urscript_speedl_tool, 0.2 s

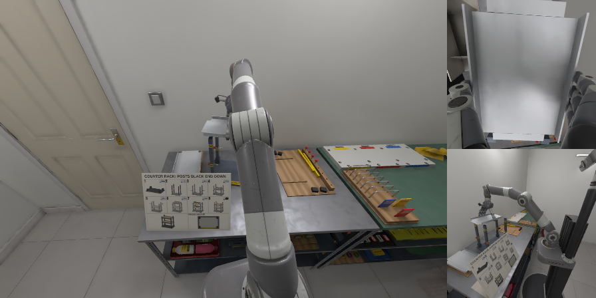R 40 434 722, -13 99 2, 17 0 99, 152, tips 0 -105 168, 30 103 169, 0 104 170, -30 104 169. Base. Camera 806, 0 64 77, 100 0 0

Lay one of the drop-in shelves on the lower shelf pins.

speedl(in_tool([-0.055, -0.004, -0.007, 0.06, 0.08, -0.04]), a=5)
rq_move(0)
set_thumb([0.000, 0.000, 0.000])
set_index([0.000, 0.000, 0.000])
set_middle([0.000, 0.000, 0.000])
set_ring([0.000, 0.000, 0.000])
set_base([0.000, 0.000, 0.00])
